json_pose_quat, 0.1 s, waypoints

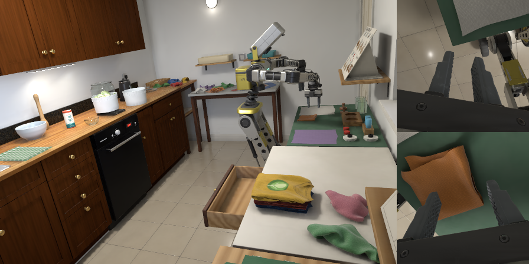R 433 -63 896, 0 1 -100, 97 -24 0, 59. L 321 269 952, 0 0 -100, -47 -89 0, 24. Base. Camera 567 -2294 1501, -41 86 -31, 91 39 -14
{"right": {"position": [0.433, -0.063, 0.896], "rotation": [0.002, -0.787, -0.617, -0.003], "gripper": 0.059}, "left": {"position": [0.321, 0.269, 0.952], "rotation": [0.002, 0.971, -0.240, -0.002], "gripper": 0.024}, "base": [0.000, 0.000, 0.000]}

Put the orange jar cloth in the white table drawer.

{"right": {"position": [0.434, -0.067, 0.896], "rotation": [0.002, -0.752, -0.659, -0.003]}, "left": {"position": [0.322, 0.269, 0.952], "rotation": [0.002, 0.971, -0.240, -0.004]}}
